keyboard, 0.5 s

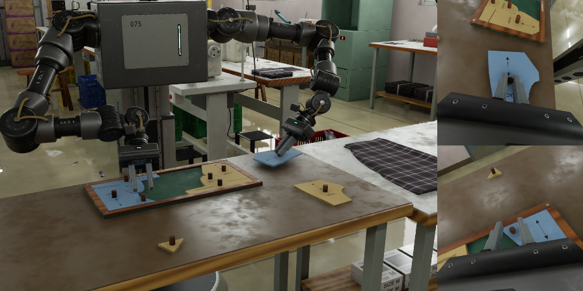R -211 508 1248, 19 65 -73, -97 0 -25, 32. L 201 522 1580, -64 68 -34, -47 0 88, 13. Camera 563, 0 30 95, 100 1 0

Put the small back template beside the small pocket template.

R> a32 r75 s24 q1 z38 L> a63 r38 s41 q13 x13
